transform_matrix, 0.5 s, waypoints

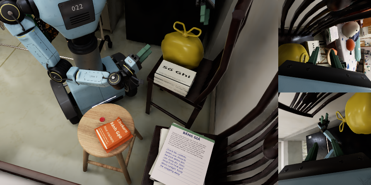R 315 226 727, -18 92 36, -23 32 -92, 44. L 345 518 797, 66 -46 -59, 6 -75 66, 36. Camera 874 -159 1387, -47 29 -83, 51 86 1
right matrix: 0.957 -0.229 -0.176 0.315 0.245 0.319 0.916 0.226 -0.154 -0.920 0.362 0.727; gripper: 0.044
left matrix: 0.745 0.055 0.664 0.345 0.470 -0.750 -0.465 0.518 0.473 0.659 -0.585 0.797; gripper: 0.036

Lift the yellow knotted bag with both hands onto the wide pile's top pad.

right matrix: 0.899 -0.437 -0.037 0.210 -0.004 -0.092 0.996 0.308 -0.439 -0.895 -0.084 0.694; gripper: 0.037
left matrix: 0.856 0.047 0.515 0.276 0.455 -0.542 -0.706 0.567 0.246 0.839 -0.486 0.735
